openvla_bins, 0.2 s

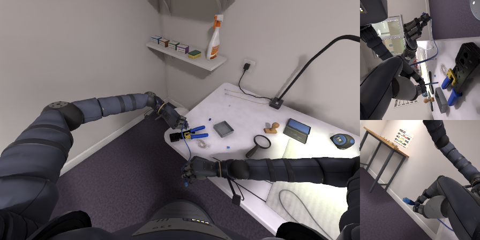R 22 240 517, -63 50 59, -77 -51 -38, 0, tips 15 40 126, 18 52 126, 6 45 63, -10 44 56, -22 42 50. L 33 28 610, 83 24 51, -24 -67 70, 0, tips 15 -41 124, 16 -53 125, 6 -45 64, -10 -43 56, -22 -42 51. Base. Head 2 50. Camera 1323, 0 -65 -76

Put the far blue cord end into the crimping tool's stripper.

123 150 130 140 127 112 0 128 128 128 128 128 128 128 128 128 128 128 128 128 128 128 127 129 130 127 133 131 0 128 128 128 128 128 128 128 128 128 128 128 128 128 128 128 128 128 128 128 128
